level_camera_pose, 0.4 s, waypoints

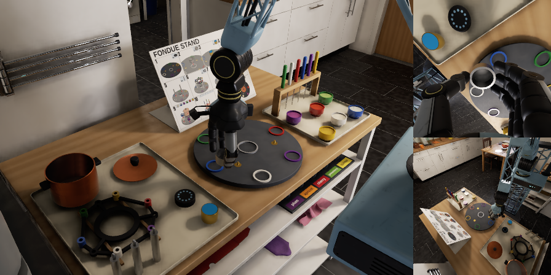R 57 613 808, -1 100 2, -14 -2 99, 53, tips 0 -38 176, 30 33 178, 0 38 179, -30 32 178. Camera 727, 0 57 82, 100 0 0
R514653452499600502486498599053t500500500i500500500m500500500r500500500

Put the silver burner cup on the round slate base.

R527656477499600503486497599038t500502499m500494499r500501500
